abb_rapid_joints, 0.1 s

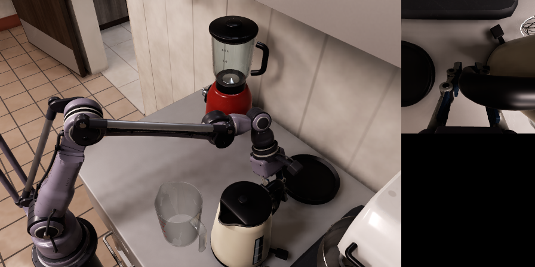R joints 22 29 109 -23 79 70, 494 -298 1003, 3 -42 -91, -100 0 -3, 23. Camera 26 -562 1752, 44 55 -71, 78 -63 -1
MoveAbsJ [22.1,29.4,109.0,-22.6,79.2,70.4], vmax, fine, tool0;
g_MoveTo 22.8;

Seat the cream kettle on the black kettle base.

MoveAbsJ [21.9,29.6,106.7,-23.1,80.4,70.1], vmax, fine, tool0;
g_MoveTo 0.0;
